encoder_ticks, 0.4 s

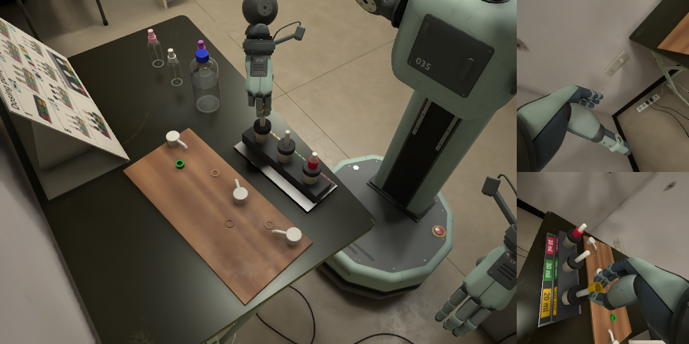R joints 155 71 33 133 46 -9 -73, 401 -231 155, 0 0 -100, 71 70 0, 15, tips 12 25 105, 20 53 105, 5 53 106, -9 35 50. L joints 151 55 43 119 60 1 -32, 486 281 216, 0 0 -100, -100 0 0, 81, tips 13 10 103, 18 -89 104, 3 -89 105, -11 -90 102. Torso joints 632. Base. Camera 845 209 827, -39 -40 -83, -73 69 1
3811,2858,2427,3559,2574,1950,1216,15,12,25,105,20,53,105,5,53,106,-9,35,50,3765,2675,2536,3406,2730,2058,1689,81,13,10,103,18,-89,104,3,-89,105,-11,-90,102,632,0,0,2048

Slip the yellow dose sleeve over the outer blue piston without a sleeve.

3803,2861,2422,3559,2569,1959,1210,0,13,32,103,20,49,105,5,50,105,-9,34,51,3765,2675,2536,3406,2730,2058,1689,81,13,10,103,18,-89,104,3,-89,105,-11,-90,102,632,0,0,2048
